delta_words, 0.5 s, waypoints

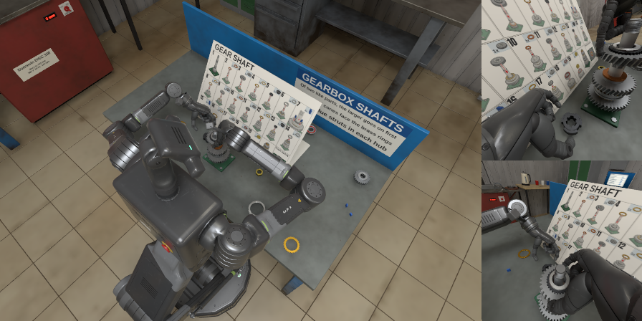R -107 969 682, -49 87 9, 19 0 98, 50, tips 14 4 125, 15 91 126, 6 45 63, -10 43 56, -22 42 51. L -179 1083 816, 11 86 -49, -98 0 -22, 44, tips 15 -7 120, 15 -87 121, 6 -43 74, -10 -40 66, -21 -39 59. Base. Camera 1924, -1 86 51, 100 1 0

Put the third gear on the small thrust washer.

R down 28 near 1 tipaway 0 close 15t503534496i502467497m500500500r500500500l500500500 L right 0 tipaway 0 open 1t500500500i500500500m500500500r500500500l500500500 B500500500
